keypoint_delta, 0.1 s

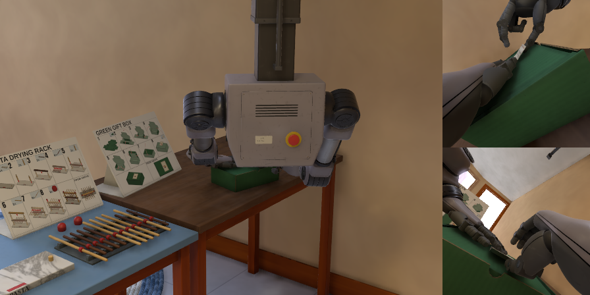R 147 801 2535, -58 55 60, -35 -84 43, 29, tips 15 22 124, 22 66 125, 5 66 125, -12 41 61, -27 39 55. L 36 881 2526, 28 93 25, -71 37 -60, 30, tips 55 -104 74, 30 -143 96, 5 -154 101, -20 -144 97, -44 -122 85. Base. Camera 1707, 0 28 96, 100 0 0

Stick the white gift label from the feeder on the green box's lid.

R501501498504509495497491504t500493499i500503500m500503500r500499505l500499504 L501505499507496503485510485t500500500i499505506m500505505r500499499l500500500 B500500500
